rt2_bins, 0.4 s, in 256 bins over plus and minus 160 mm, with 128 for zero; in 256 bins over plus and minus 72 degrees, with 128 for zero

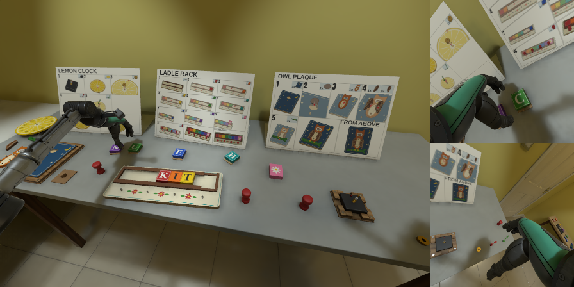R 421 -411 270, -1 0 -100, 69 -72 -1, 96, tips 15 -12 123, 21 106 124, 4 106 125, -13 107 122, -28 104 102. L 636 507 55, 0 -1 -100, -99 -13 1, 62, tips 15 -9 124, 24 -85 125, 6 -86 126, -10 -40 66, -21 -39 59. Base. Head 11 32. Camera 149 18 494, 76 17 -63, 20 -98 -3

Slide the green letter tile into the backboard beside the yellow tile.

0 128 128 128 128 128 128 0 128 128 128 128 128 128 128 128 128 128 128 128 128 128 128 132 109 114 129 129 122 91 128 128 128 128 128 128 128 128 128 128 128 128 128 128 128 128 128 128 128 128
